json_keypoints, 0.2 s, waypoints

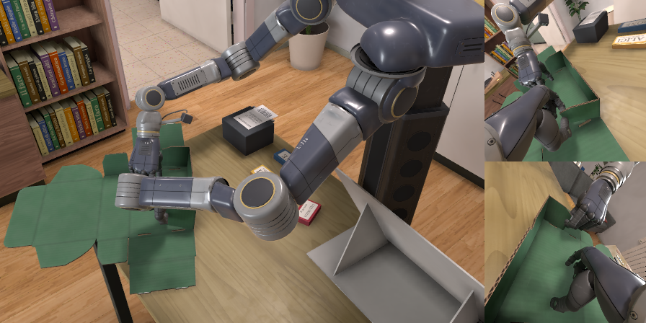R 529 -75 16, 0 1 -100, 27 96 1, 50, tips 16 2 124, 14 90 125, 6 44 65, -10 42 58, -22 41 52. L 503 69 42, -14 -1 -99, 4 100 -1, 0, tips 15 -36 105, 19 -51 107, 7 -45 63, -10 -43 56, -22 -42 51. Base. Camera 447 888 903, -12 -75 -65, -98 17 -1
{"right": {"points": [528.9, -75.6, 136.4, 519.8, -108.3, 16.1, 538.9, -40.8, 16.7], "thumb": [15.7, 1.9, 123.9], "index": [14.5, 89.9, 125.4], "middle": [6.0, 44.1, 65.1], "ring": [-10.2, 42.0, 57.8], "little": [-21.6, 40.8, 52.4]}, "left": {"points": [519.9, 69.4, 161.2, 503.3, 78.7, 42.2, 502.5, 58.7, 42.5], "thumb": [15.1, -35.6, 105.1], "index": [19.4, -51.3, 107.2], "middle": [6.5, -44.5, 62.9], "ring": [-10.0, -43.4, 55.7], "little": [-21.8, -41.6, 51.3]}, "base": [0.0, 0.0, 0.000]}

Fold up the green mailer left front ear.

{"right": {"points": [527.2, -79.3, 116.4, 519.5, -103.5, -4.0, 534.0, -51.5, -3.3], "thumb": [14.9, 8.6, 124.5], "index": [15.5, 85.4, 126.0], "middle": [6.0, 44.0, 66.4], "ring": [-10.1, 41.8, 58.8], "little": [-21.4, 40.3, 53.4]}, "left": {"points": [521.7, 67.9, 158.4, 504.8, 80.1, 39.7, 504.1, 56.1, 39.7], "thumb": [15.1, -30.0, 105.7], "index": [18.9, -58.4, 107.2], "middle": [6.5, -44.6, 63.0], "ring": [-10.1, -43.0, 56.6], "little": [-21.1, -40.8, 52.1]}, "base": [-0.2, -0.2, 0.000]}
